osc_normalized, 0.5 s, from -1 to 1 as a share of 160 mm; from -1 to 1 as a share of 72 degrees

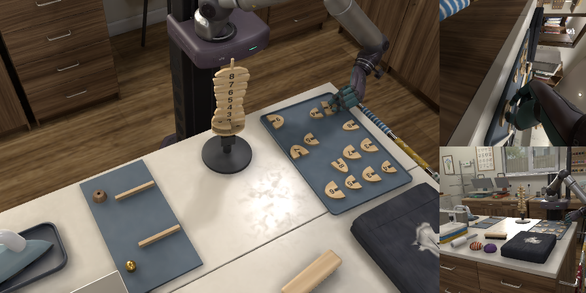R 449 219 903, -25 -77 -58, 95 -31 0, 6, tips 15 31 124, 15 61 125, 6 44 74, -10 40 66, -21 39 59. Base. Camera 1210 -653 1950, -57 33 -75, 49 87 1

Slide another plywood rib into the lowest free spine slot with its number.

[0.008, -0.002, 0.090, 0.000, 0.000, 0.000, 0.86, 0.000, 0.000, 0.000, 0.002, 0.006, -0.001, 0.000, 0.000, 0.000, 0.000, 0.000, 0.000, 0.000, 0.000, 0.000, 0.000, 0.000, 0.000]
